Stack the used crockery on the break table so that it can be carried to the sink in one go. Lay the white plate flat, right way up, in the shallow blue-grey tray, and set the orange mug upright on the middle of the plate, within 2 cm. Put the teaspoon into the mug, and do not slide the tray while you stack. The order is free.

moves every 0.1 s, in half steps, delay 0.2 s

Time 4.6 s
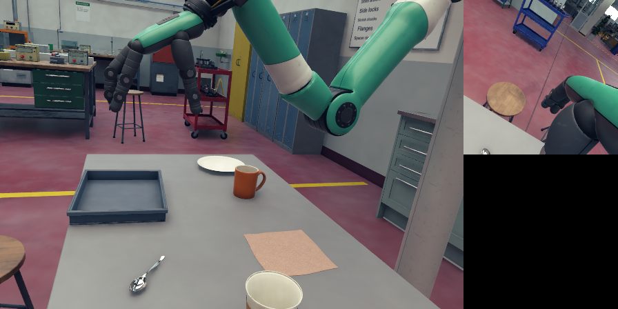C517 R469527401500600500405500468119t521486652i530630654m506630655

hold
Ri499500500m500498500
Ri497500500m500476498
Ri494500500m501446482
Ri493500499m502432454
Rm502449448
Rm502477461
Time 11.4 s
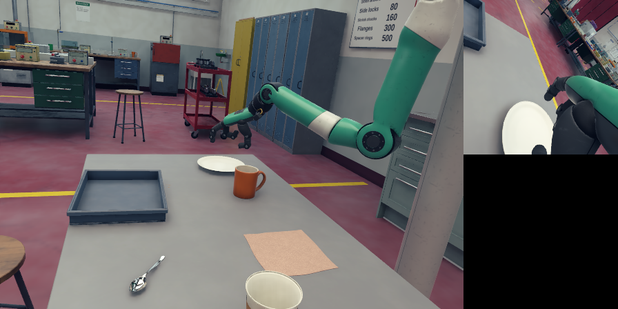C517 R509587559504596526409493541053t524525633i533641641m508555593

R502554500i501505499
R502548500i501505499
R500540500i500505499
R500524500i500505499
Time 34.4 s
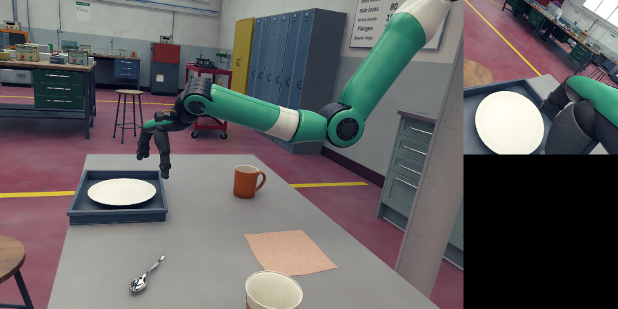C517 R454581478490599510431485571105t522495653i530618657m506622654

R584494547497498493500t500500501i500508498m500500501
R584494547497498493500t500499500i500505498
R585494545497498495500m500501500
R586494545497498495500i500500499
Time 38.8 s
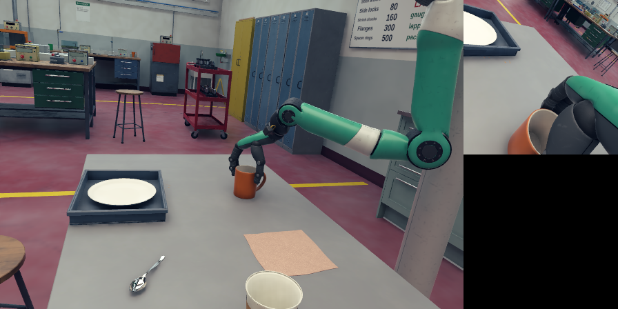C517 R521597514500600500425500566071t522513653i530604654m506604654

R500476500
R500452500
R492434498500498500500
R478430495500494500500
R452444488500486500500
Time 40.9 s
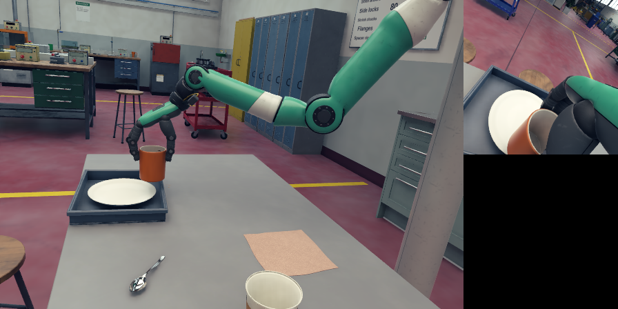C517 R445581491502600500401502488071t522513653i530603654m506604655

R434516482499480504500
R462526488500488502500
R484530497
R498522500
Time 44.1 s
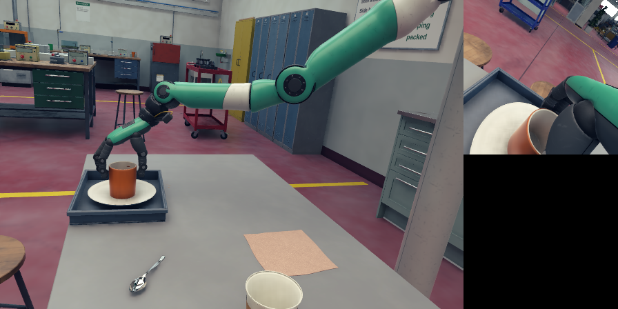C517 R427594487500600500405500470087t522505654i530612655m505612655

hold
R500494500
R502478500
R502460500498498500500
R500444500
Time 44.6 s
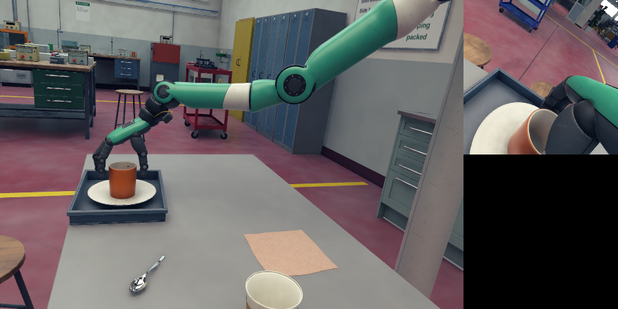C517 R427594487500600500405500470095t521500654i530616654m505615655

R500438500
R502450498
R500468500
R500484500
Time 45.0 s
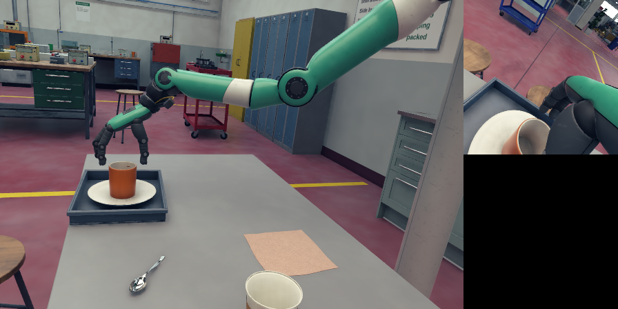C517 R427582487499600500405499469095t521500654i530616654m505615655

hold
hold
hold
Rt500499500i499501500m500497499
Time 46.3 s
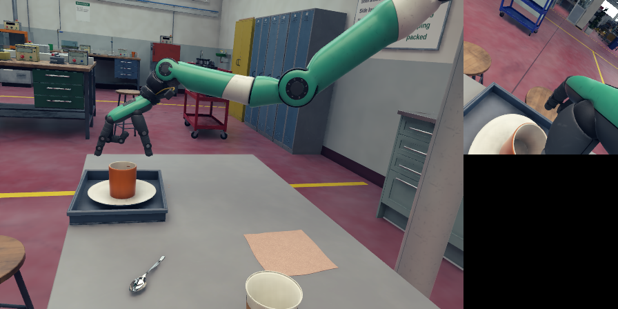C517 R427578487500600500405500469085t521487652i522629653m509555598

Rm500500498
hold
R500500498t500507501i500491502
R511496478500504500500t500513501i500485502
R526494454500510500500t500516501i500482502
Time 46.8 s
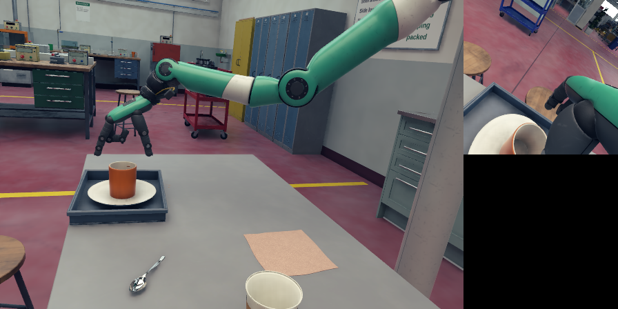C517 R427578487500600500405500469085t521487652i522629652m509555593

R539494431500516500500t500514500i500486500
R547496414500518500500t500513500i500488498
R551498405500520500500t501512497i501488492
R553504405500520500500t502514489i502487484
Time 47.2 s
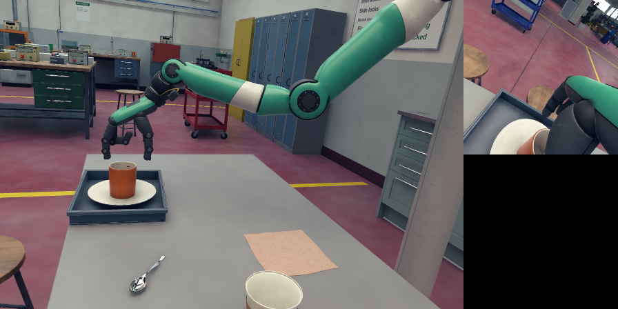C517 R434577475499600500403499478057t521504653i522609654m509555593

R553510407500520498500t503512483i503488483
R553514407500520498500t502509483i502490488
R551516407500520500500t501508490i502491496
R550520408500520500500t500509496i501497499
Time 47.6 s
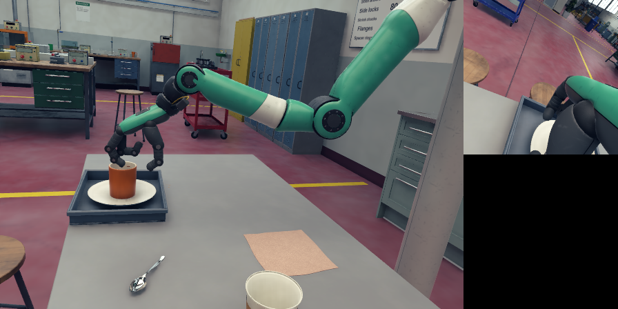C517 R446578454499600500400499494032t524521640i524592637m509555593

R550526408500518498500t500504499i501496500
R550530410500518498500t500503500i500498500
R547536412498518500500t500498500
R547542414498518500500t500503500
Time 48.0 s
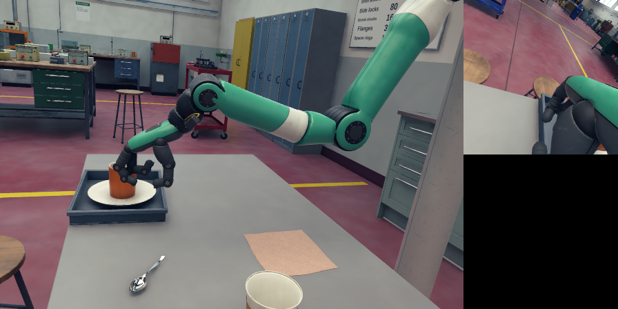C517 R457583433500600500400500509021t524529634i526586635m509555593

R543552423500516498500t500501499i500497499
R537562434500514498500i500499500
R524564454500510500500t500501499i500498499
R514562474t500502500i500501500
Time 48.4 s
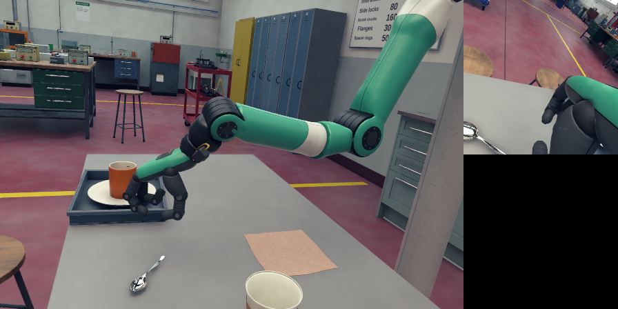C517 R467594416500600500402500522018t524531633i526583635m509555593

R507556487498502500500
R503548495
R502528498
hold
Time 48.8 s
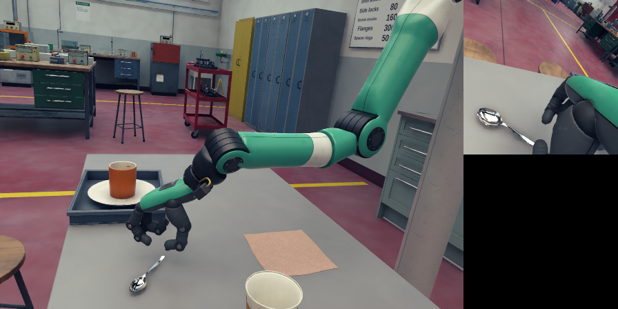C517 R470607410500600500403500526017t524532633i526583635m509555593

R500500500
hold
R500502500
R500512500
R500524500
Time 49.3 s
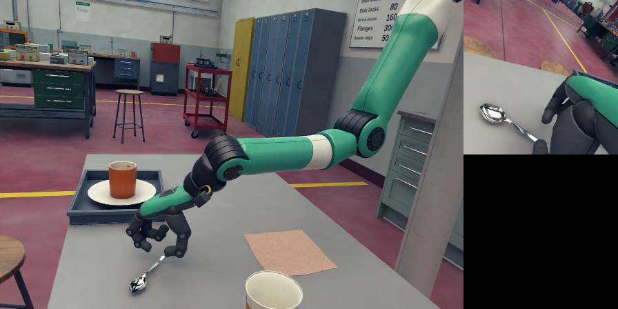C517 R471609410500600500403500526017t524532633i526584635m509555593

R500524500
R500518500
R500514500
R500512500
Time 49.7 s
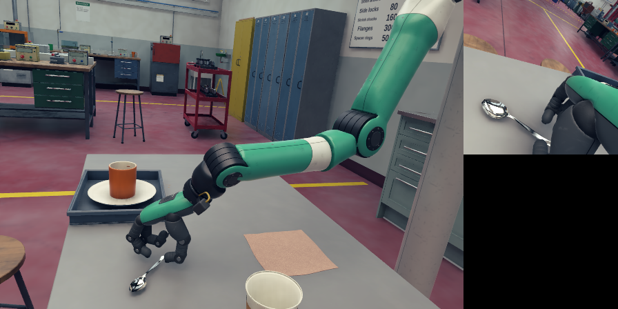C517 R471614410500600500403500526017t524532633i526584635m509555593

R500508500
hold
hold
hold
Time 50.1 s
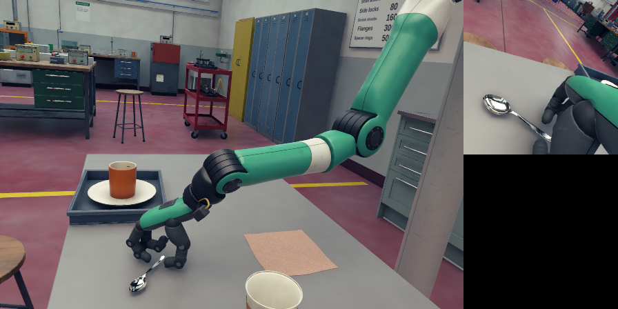C517 R471616410500600500403500526017t524532633i526584635m509555593

R500502500
R500506500
R502506500
R500500500
Ri500501501
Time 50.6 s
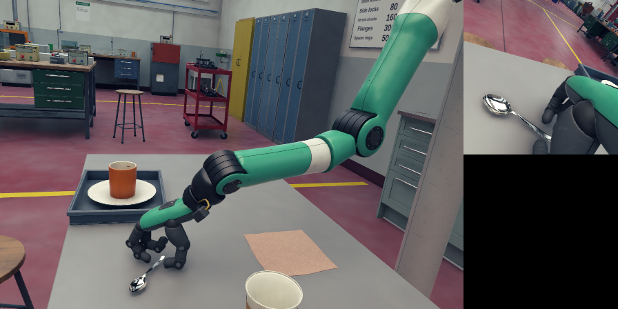C517 R470617410500600500403500526016t524532633i526583634m509555593

hold
Ri500501501
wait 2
Ri499501501
R502500500t500505500i500496501
hold
Ri501495500
R500502500i501495500
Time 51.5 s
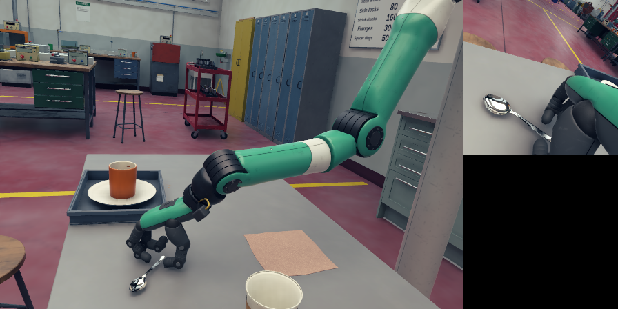C517 R471616410500600500403500526014t524534633i526582635m509555593

Ri501495500
Rt499501500i500495500
Rt500502500i500495500
Rt500503500i500496500
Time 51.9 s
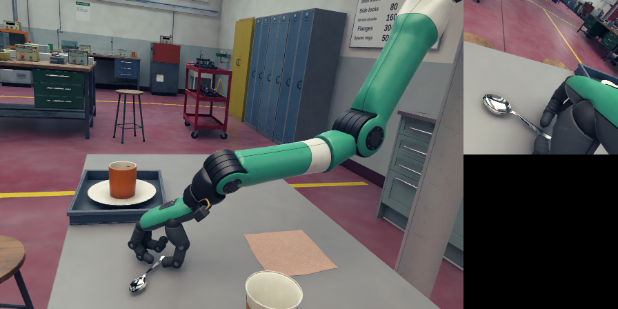C517 R471617410500600500403500526007t524538633i527576635m509555593

Rt500504500i500496500
Rt500504500i501496501
Rt500504500i501496501
Rt500504500i500496501
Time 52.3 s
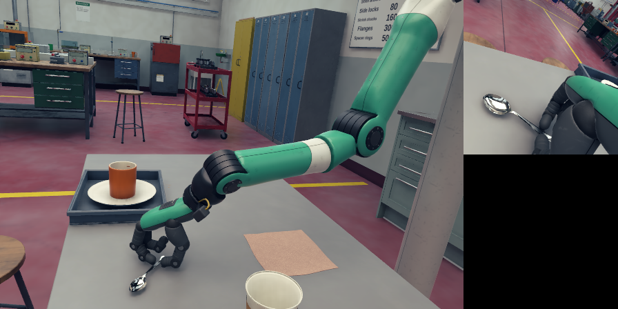C517 R471617410500600500403500526001t524541633i527571635m509555593

Rt500504500i500496500
Rt500504500
Rt500501499i500499499
Rt501503498i501497498m500500498
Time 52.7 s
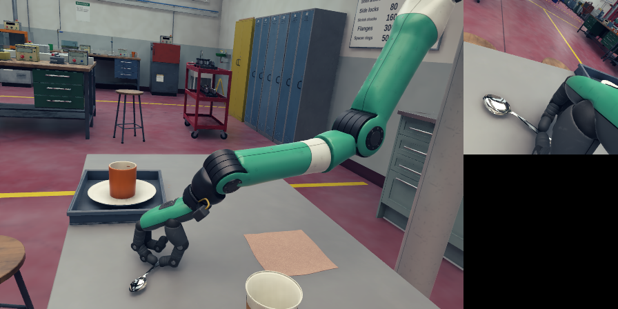C517 R471616410500600500403500526000t524544634i528567636m509554593

Rm500500496
Ri501496498
Rm500500496
R500490500m500500496
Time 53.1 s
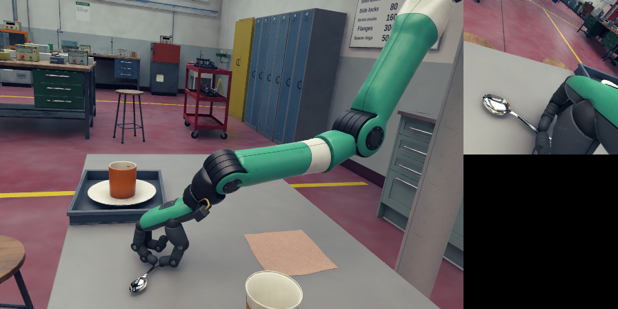C517 R471617410500600500403500526000t524545633i528567635m509555590

R500470500
R500454500
R500450500t500504498m500500498
R500452500
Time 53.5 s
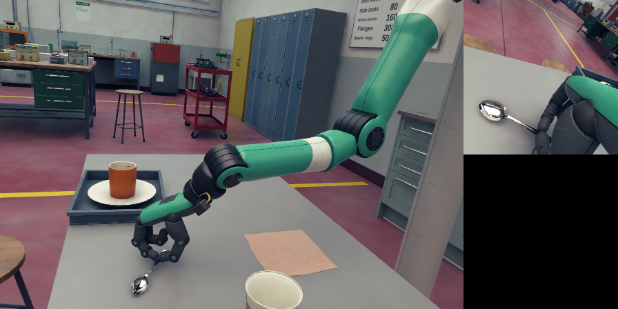C517 R471612410500600500403500526000t524544633i528565634m509555586

R500458498
R500472498
R500488500
hold
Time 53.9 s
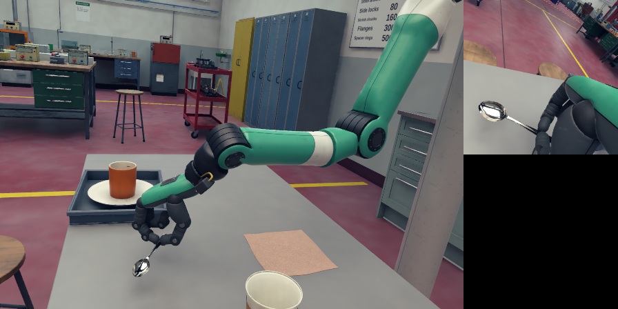C517 R471602410500600500403500526000t524545633i528565634m509555584

hold
R497496503502500500500
R490484518508498502500
R480468535514494501500
R470452553522492503500
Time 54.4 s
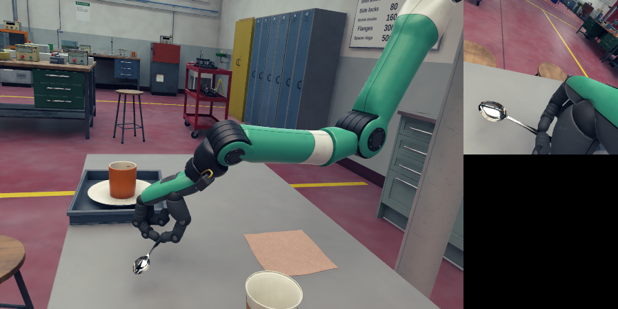C517 R471601410500600500403500526000t524545633i528565634m509555584

R463442568526492503500i500498500
R460440571528490504500
R458442573530488504500
R457446575530488504500
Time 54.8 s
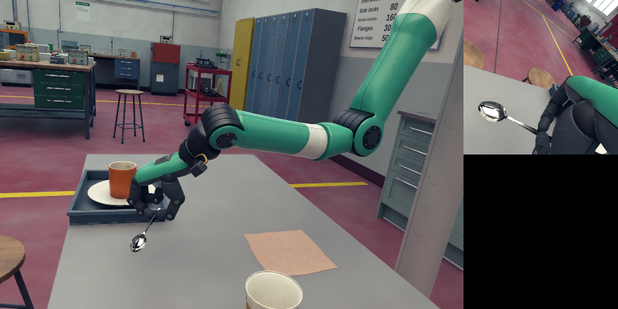C517 R464592422497599515402494520000t524545633i528565635m509555584

R459450577532490505500
R459452577532490505500
R459454577532490505500
R459458579532488505500
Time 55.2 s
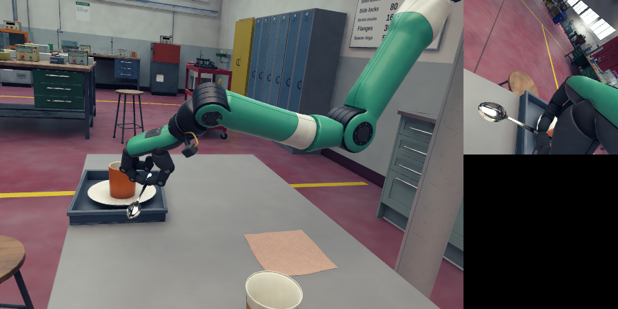C517 R455579440492593537401488509000t524545633i528565635m509555584

R457460579532488503500
R456464583532488505500
R456466583534488505500
R457470585534488505500t501505498
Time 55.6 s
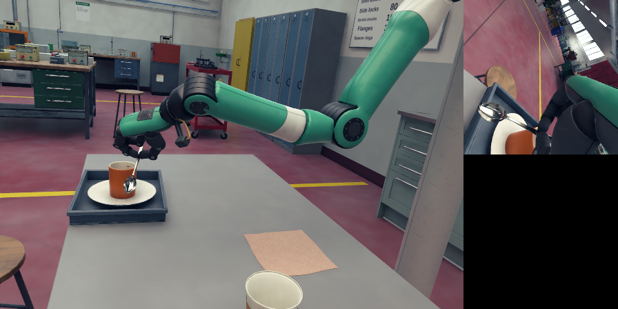C517 R445569458486581557401485497000t524545633i528565635m509555584

R455474585534488505500
R455478586533488507500
R457482585531488507500
R465488568526490503500
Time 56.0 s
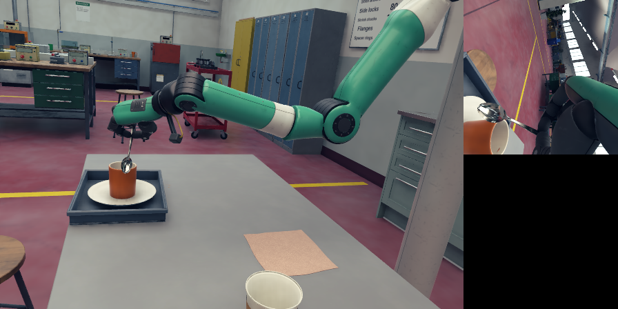C517 R434562478477564574403484484000t524545634i528565635m509555584

R475494548520492504500
R489498524510494502500
hold
hold
